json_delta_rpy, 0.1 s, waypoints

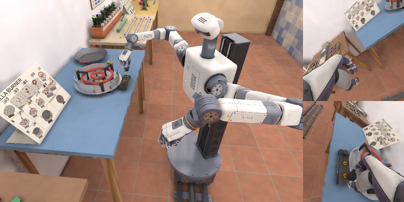R 433 -438 99, 0 0 -100, 80 60 0, 14, tips 15 26 124, 15 67 125, 7 45 63, -10 43 55, -22 42 50. L 420 410 224, 0 -1 -100, -94 33 0, 16, tips 15 -31 124, 24 -62 125, 6 -62 125, -10 -40 66, -21 -39 59. Base. Camera 632 846 819, -23 -74 -63, -95 30 -1

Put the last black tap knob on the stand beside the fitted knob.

{"right": {"position": {"x": 29.9, "y": 61.3, "z": -19.2}, "rotation": {"roll": -0.3, "pitch": 0.1, "yaw": -0.5}, "grip": 0.00, "thumb": {"thumb_x": 1.2, "thumb_y": 16.5, "thumb_z": -4.8}, "index": {"index_x": 2.5, "index_y": -18.1, "index_z": -5.0}, "middle": {"middle_x": 0.0, "middle_y": 0.1, "middle_z": 0.0}, "ring": {"ring_x": -0.1, "ring_y": 0.3, "ring_z": -0.2}, "little": {"little_x": 0.4, "little_y": 0.0, "little_z": -0.1}}, "left": {"position": {"x": 0.1, "y": 0.0, "z": -0.1}, "rotation": {"roll": 0.0, "pitch": 0.0, "yaw": -0.3}, "thumb": {"thumb_x": 0.0, "thumb_y": -0.1, "thumb_z": 0.0}, "index": {"index_x": 0.7, "index_y": -0.1, "index_z": -0.1}, "middle": {"middle_x": 0.0, "middle_y": -0.1, "middle_z": 0.0}, "ring": {"ring_x": 0.0, "ring_y": -0.1, "ring_z": 0.1}, "little": {"little_x": 0.5, "little_y": 0.0, "little_z": 0.1}}, "base": {"forward": 0.1, "left": 0.4, "turn_left": 0.0}}
